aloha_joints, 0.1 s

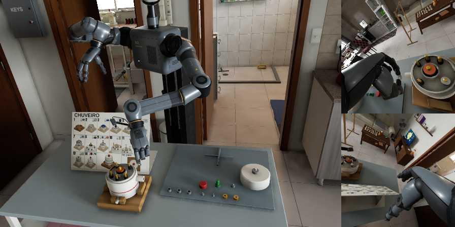R joints 93 48 -59 104 -111 94 -108, 505 24 1291, 0 0 -100, 100 0 0, 96, tips 17 -13 122, 29 106 123, 6 107 125, -18 107 121. L joints 28 58 -39 96 27 -87 95, 607 410 1019, 1 -1 -100, -49 -87 1, 4, tips 16 -30 108, 25 -56 109, 6 -44 66, -13 -41 59. Torso joints 804. Camera 1138 1142 1717, -63 -61 -48, -66 74 -8
[0.497, 1.018, -0.673, 1.669, 0.465, -1.523, 1.663, 0.04, 0.016, -0.030, 0.108, 0.025, -0.056, 0.109, 0.006, -0.044, 0.066, -0.013, -0.041, 0.059, 1.616, 0.831, -1.029, 1.806, -1.943, 1.645, -1.880, 1.00, 0.017, -0.013, 0.122, 0.029, 0.106, 0.123, 0.006, 0.107, 0.125, -0.018, 0.107, 0.121, 0.804]

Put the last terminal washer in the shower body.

[0.562, 0.961, -0.698, 1.640, 0.461, -1.528, 1.627, 0.00, 0.018, -0.033, 0.106, 0.025, -0.053, 0.107, 0.006, -0.044, 0.065, -0.013, -0.041, 0.059, 1.617, 0.830, -1.029, 1.806, -1.942, 1.646, -1.879, 1.00, 0.017, -0.013, 0.122, 0.029, 0.106, 0.124, 0.006, 0.107, 0.125, -0.018, 0.107, 0.121, 0.804]
